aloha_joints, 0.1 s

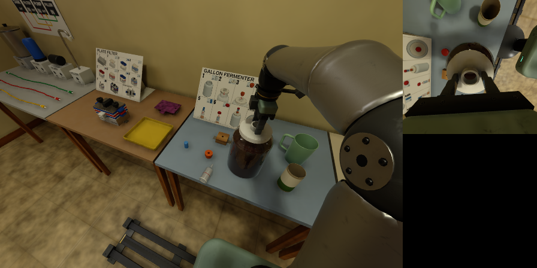R joints -38 10 -21 97 4 73 90, 469 157 263, 0 0 -100, -96 -29 0, 54. Torso joints 396. Base. Camera 7 181 649, 64 27 -72, 39 -92 0
[-0.671, 0.178, -0.366, 1.698, 0.065, 1.278, 1.573, 0.50, 0.396, 0.000, 0.000, 0.000]

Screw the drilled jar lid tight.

[-0.631, 0.176, -0.320, 1.697, 0.056, 1.277, 1.198, 0.50, 0.396, 0.000, 0.000, 0.000]
